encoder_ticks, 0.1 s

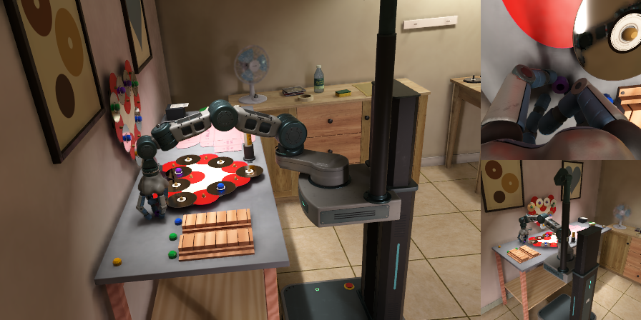R joints 38 -50 59 52 -1 68 -115, 707 5 18, 1 1 -100, -60 80 0, 23, tips 0 -22 158, -23 0 99, 0 21 162, -39 0 158. Torso joints 583. Base. Camera 390 1329 793, -1 -91 -41, -100 5 -9
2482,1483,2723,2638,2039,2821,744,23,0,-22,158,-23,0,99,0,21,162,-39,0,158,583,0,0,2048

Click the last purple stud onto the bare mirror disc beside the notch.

2469,1486,2728,2626,2044,2812,857,8,0,-20,158,-23,0,99,0,17,160,-39,0,158,583,0,0,2048
